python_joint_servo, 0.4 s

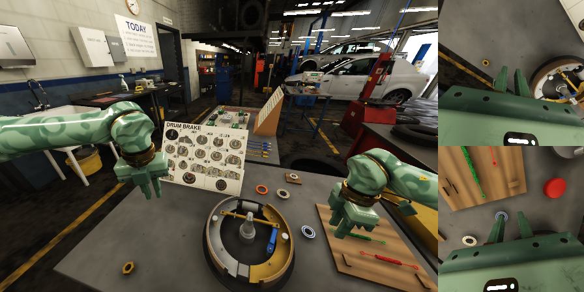R joints 90 49 -86 102 -128 112 108, 474 -247 976, -7 1 -100, -100 3 7, 28. L joints 119 64 -102 125 -114 110 -127, 387 272 1069, 1 0 -100, 46 -89 1, 16. Torso joints 333. Base. Head 14 31. Camera 155 22 1394, 83 21 -51, 25 -97 0
right.servo_j([1.570, 0.859, -1.495, 1.777, -2.240, 1.959, 1.880])
right.gripper.move(0.028)
left.servo_j([2.072, 1.116, -1.777, 2.188, -1.992, 1.923, -2.223])
left.gripper.move(0.016)
torso.move(0.333)
base.move(0.000, 0.000, 0.000)
head.move(0.251, 0.534)

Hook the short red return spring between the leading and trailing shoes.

right.servo_j([1.522, 1.080, -1.503, 1.715, -2.236, 1.846, 1.671])
